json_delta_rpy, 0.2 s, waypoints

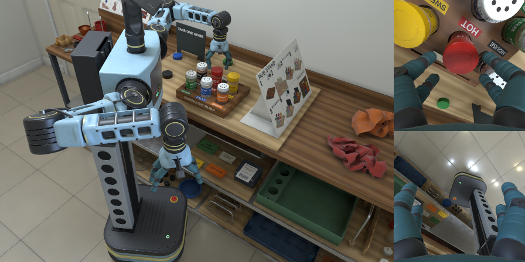R 242 -421 253, 0 0 -100, -95 -31 0, 112, tips 19 -66 131, 19 66 131, -19 66 131, -19 -66 131. L 339 358 173, 1 0 -100, -100 -6 -1, 62, tips 19 39 130, 19 -39 131, -19 -39 130, -19 39 131. Base. Camera 336 -994 966, -5 74 -67, 100 9 2

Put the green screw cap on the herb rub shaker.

{"right": {"position": {"x": -0.3, "y": -0.2, "z": -0.2}, "thumb": {"thumb_x": 0.0, "thumb_y": 0.1, "thumb_z": 0.0}, "index": {"index_x": 0.0, "index_y": -0.2, "index_z": 0.1}, "middle": {"middle_x": 0.0, "middle_y": -0.1, "middle_z": 0.0}, "ring": {"ring_x": 0.0, "ring_y": 0.1, "ring_z": 0.1}}, "left": {"position": {"x": 6.5, "y": 33.9, "z": 44.7}, "rotation": {"roll": 0.0, "pitch": 0.1, "yaw": 26.4}, "grip": 0.57, "thumb": {"thumb_x": 0.0, "thumb_y": 0.9, "thumb_z": 1.0}, "index": {"index_x": 0.0, "index_y": -0.6, "index_z": 0.7}, "middle": {"middle_x": 0.0, "middle_y": -0.8, "middle_z": 1.0}, "ring": {"ring_x": 0.0, "ring_y": 0.6, "ring_z": -0.1}}, "base": {"forward": -0.2, "left": 0.1, "turn_left": 0.0}}
